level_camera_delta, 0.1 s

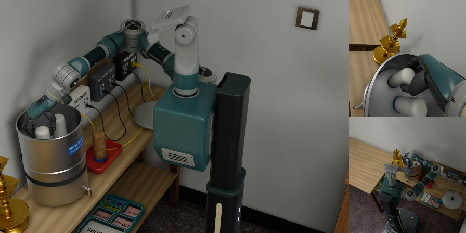R -436 1052 1430, 0 100 -1, -94 0 -34, 42, tips 14 19 124, 21 76 125, 3 75 125, -12 71 122, -28 74 109. Base. Camera 1331, 1 56 83, 100 -1 0

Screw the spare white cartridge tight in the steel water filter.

R497500499501548500485t504534490i499480496m501490498r500498500l500498500 B500500500
